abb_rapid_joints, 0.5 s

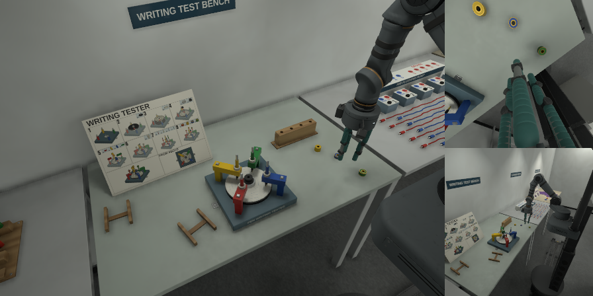R joints 50 -54 42 132 4 8 -3, 440 -99 112, 0 1 -100, -1 -100 -1, 41. Torso joints 866. Base. Camera -19 559 786, 70 -28 -66, -43 -90 -7
MoveAbsJ [50.3,-54.1,41.6,131.7,3.6,7.5,-3.2], vmax, fine, tool0;
g_MoveTo 40.9;
Set_torso [865.7];
Set_base [0.0,0.0,0.0];

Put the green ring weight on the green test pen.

MoveAbsJ [61.4,-54.3,52.2,130.5,2.6,-3.1,-7.5], vmax, fine, tool0;
Set_base [0.0,-0.1,0.0];
